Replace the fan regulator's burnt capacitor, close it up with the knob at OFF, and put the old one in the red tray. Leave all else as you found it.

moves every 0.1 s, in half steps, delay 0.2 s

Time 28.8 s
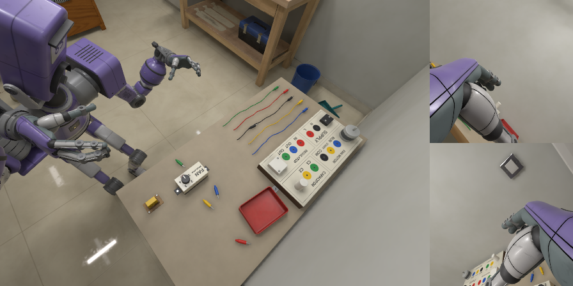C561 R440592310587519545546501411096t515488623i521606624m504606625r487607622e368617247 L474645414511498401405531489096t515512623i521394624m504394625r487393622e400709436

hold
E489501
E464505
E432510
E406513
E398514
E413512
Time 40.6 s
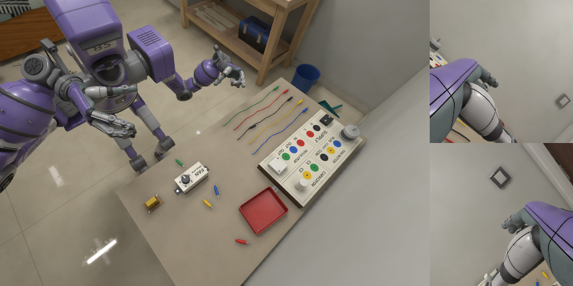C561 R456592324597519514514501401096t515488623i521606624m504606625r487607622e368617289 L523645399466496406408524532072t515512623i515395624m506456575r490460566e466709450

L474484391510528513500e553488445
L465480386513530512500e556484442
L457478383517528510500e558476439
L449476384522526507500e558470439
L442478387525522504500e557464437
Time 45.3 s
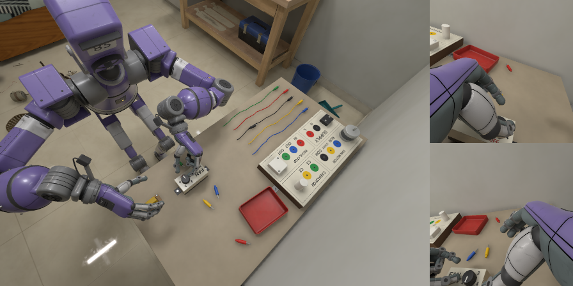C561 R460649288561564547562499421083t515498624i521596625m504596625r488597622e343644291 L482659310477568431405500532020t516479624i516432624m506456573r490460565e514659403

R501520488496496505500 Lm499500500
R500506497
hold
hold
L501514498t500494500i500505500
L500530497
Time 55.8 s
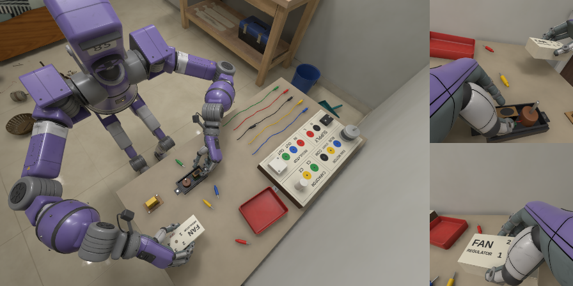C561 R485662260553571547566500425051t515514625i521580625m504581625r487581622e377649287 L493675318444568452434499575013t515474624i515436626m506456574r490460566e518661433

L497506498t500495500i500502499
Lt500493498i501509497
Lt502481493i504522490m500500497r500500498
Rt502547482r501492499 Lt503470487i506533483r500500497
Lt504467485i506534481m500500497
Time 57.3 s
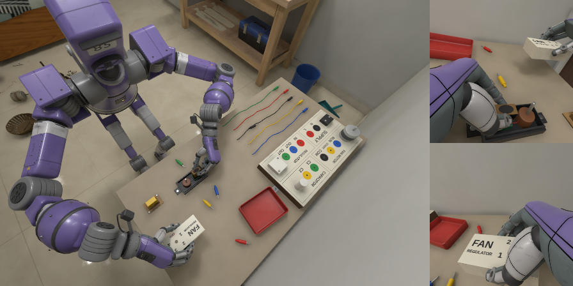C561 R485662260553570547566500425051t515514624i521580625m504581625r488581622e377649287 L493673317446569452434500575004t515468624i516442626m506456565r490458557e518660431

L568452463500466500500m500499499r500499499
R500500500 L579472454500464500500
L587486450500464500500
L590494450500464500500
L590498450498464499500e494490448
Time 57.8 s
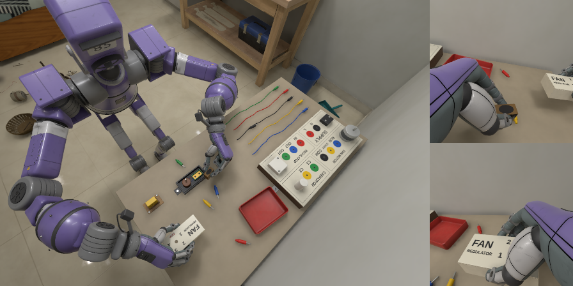C561 R485662260553571547566500425051t515514624i521580625m504581625r488581622e377649287 L507659309459569440417500556005t515468624i516442626m506455563r490457556e520655422

L588498449500464497500
L590498447500462497500
L588500449500462500500
L588504449500462500500
L586510449498464499500e474480428
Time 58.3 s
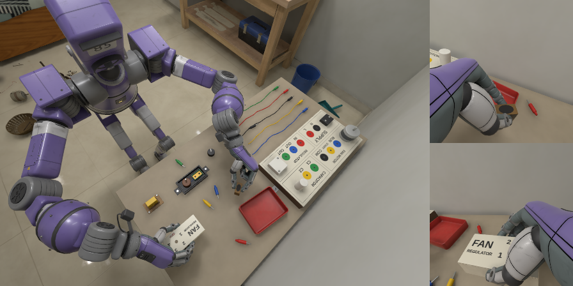C561 R485662260553571547566500425051t515514624i521580625m504581625r488581622e377649287 L531658296480569430404500527005t515468624i516442626m506455563r490457556e518652407

L574526455500468497500
L559538464500470497500
L537546478500476497500
L518542489500482500500t506468486
L505526496500490500500
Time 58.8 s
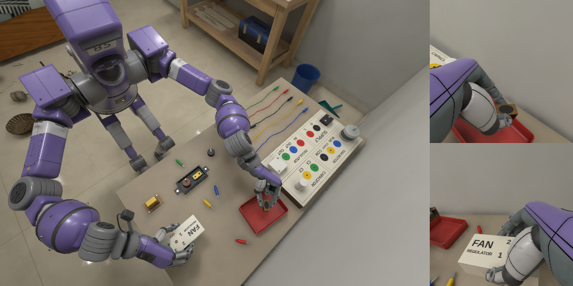C561 R485662260553571547566500425051t515514624i521580625m504581625r488581622e377649287 L552662284502569427400500497005t515468624i516442626m506455563r490457556e511649389

L501510498
hold
hold
L499518502
L498536503
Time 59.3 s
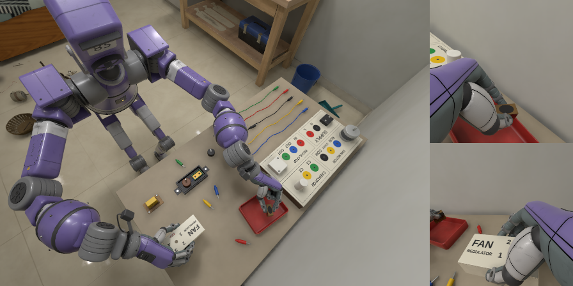C561 R485662260553571547566500425051t515514624i521580625m504581625r488581622e377649287 L555668282508569428401500489005t515469624i516442626m506455563r490457556e508651386

L498542503
L497536500
L497530500
L497522500
L499512502
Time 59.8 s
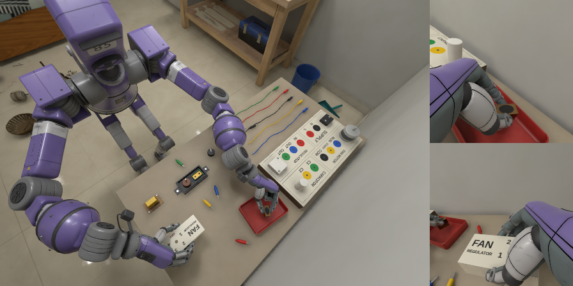C561 R485662260553571547566500425051t515514624i521580625m504581625r488581622e377649287 L554675282508569428401500489005t515469624i516442625m506455563r490457556e508655387

hold
hold
Lt504475490i504526488
L500500500t501491498i501509497
Lt500501500i500499500
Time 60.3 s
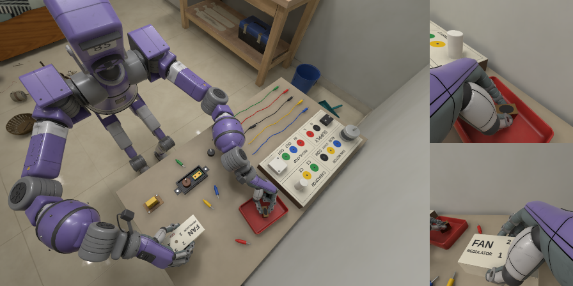C561 R485662260553570547566500425051t515514624i521580625m504581625r488581622e377649287 L554679283508569428401500489005t515469624i516442625m506455563r490457556e507657387

Lt500502500
Lt500502500i500499500
Lt500502500i499499500
L500498500t500505500i499493500m500500502r500501502
L500494500t500509500i499487499m500499504r500501505
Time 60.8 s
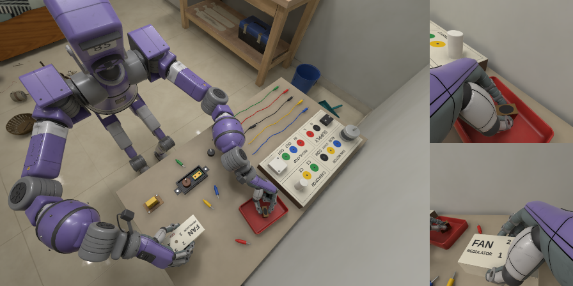C561 R485662260553570547566500425051t515514624i521580625m504581625r488581622e377649287 L554679283508569428401500489009t515471624i516440626m506455563r490457556e507657387

L500480500t500510500i499486499m500501506r500501505e504484501
L496462499500502500500t500506500m500503506r500501505
L484440501500506500500i500496500m500502507r500501505
L465428504500512500500r500501504
L436438505500520500500r500501503
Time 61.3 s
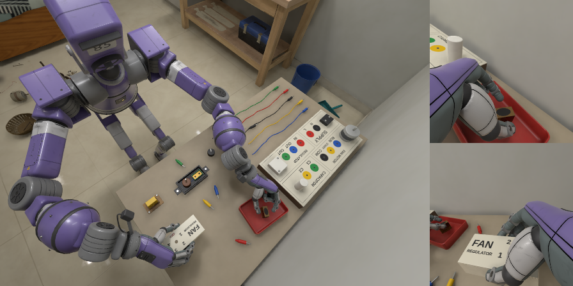C561 R485662260553570547566500425051t515514624i521580625m504581625r488581622e377649287 L554674282508569428401500489025t515481624i515426625m506456569r490458561e508654387

L412460507500528500500r500501502e518496529
L400478507499530502500e516504532
L397492508499530502500m500500501e512510527
L392498507500530500500
L392502507500532500500
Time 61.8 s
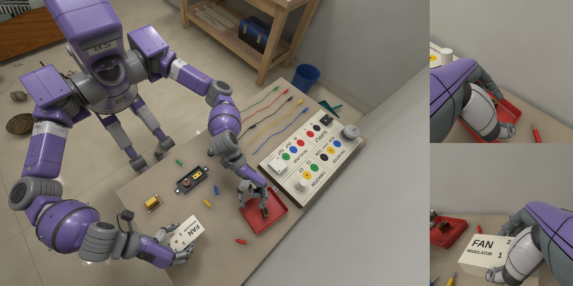C561 R485662260553570547566500425051t515514624i521580625m504581625r488581622e377649287 L535661284494568427400500508026t515482624i515425625m506457574r490460566e512652393

L392502507499532502500
L392502507499530502500
L395502507500530500500e499504502
L394500505500530500500
L392500507500530503500
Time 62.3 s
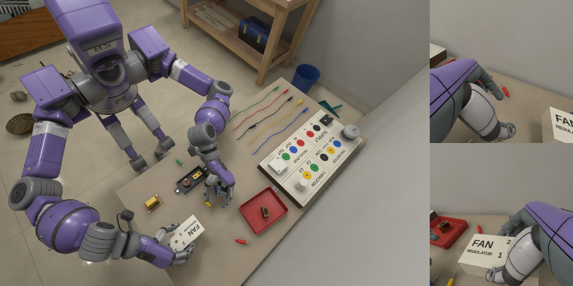C561 R485662260553570547566500425051t515514624i521580625m504581625r488581622e377649287 L506661286475568431406500535026t515482624i515425625m506457574r490460566e513656397

L392502507500530503500
L394500505500532500500
Rt504547483i499471494m501484497 L396502505500530500500e490502480
L396510505499530502500e487502478
L406520505499526502500
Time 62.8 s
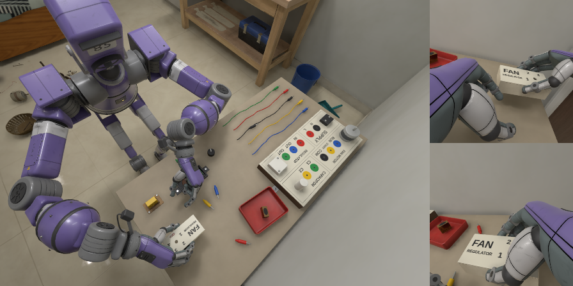C561 R485662260553571547566500425051t515514624i521580625m504581625r488581622e377649287 L477661288457568440419500559026t515482624i515425625m506457574r490460566e511658394

L425534504500522500500
L450544503500514500500
L473542502500508500500
L489534502
L497520500
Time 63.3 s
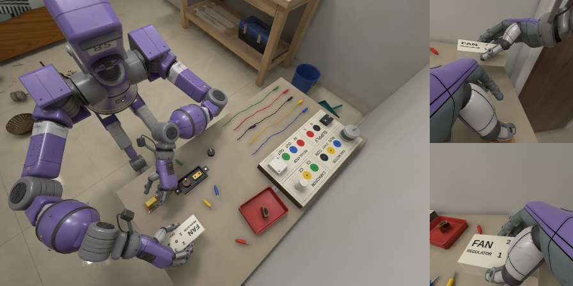C561 R485662260553571547566500425051t516514624i521580626m504581625r488581622e377649287 L455667290445567450433500574026t515482624i515425625m506457574r490460566e507662389

hold
hold
hold
hold
L500502500
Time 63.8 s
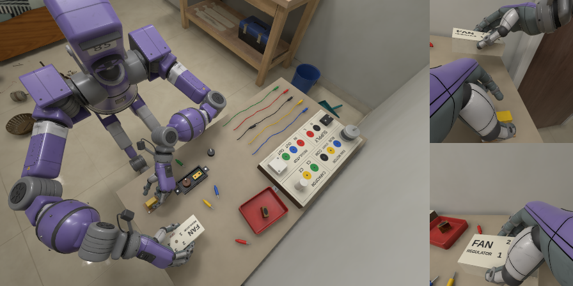C561 R485662260553570547566500425051t516514624i521580626m504581625r488581622e377649287 L453672290444567451434500575026t515482624i515425625m506457574r490460566e506665390

L501510498t500495500i500504500
L501518498499498502500
L500522500i500504500
L500520500t500496500i500504500
L500518500i500504500
